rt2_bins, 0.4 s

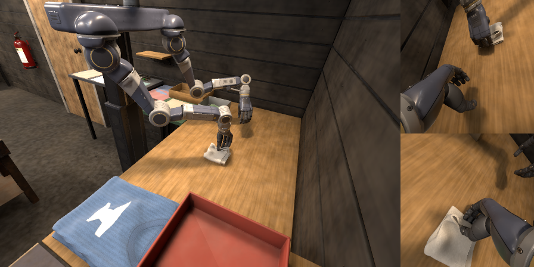R 425 141 834, 0 -32 -95, 0 95 -32, 18, tips 15 30 124, 21 63 125, 4 63 125, -13 64 122, -28 65 109. L 461 386 914, -4 7 -100, -53 84 8, 53, tips 15 -13 124, 21 -81 125, 4 -81 125, -13 -81 122, -27 -83 109. Base. Camera 674 -651 1469, -36 75 -55, 89 46 5

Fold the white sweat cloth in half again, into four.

0 128 144 127 171 130 128 189 128 128 128 128 129 128 128 128 128 128 129 128 128 129 128 128 128 128 128 128 128 116 128 128 128 128 128 128 128 128 128 128 128 128 128 128 128 128 128 128
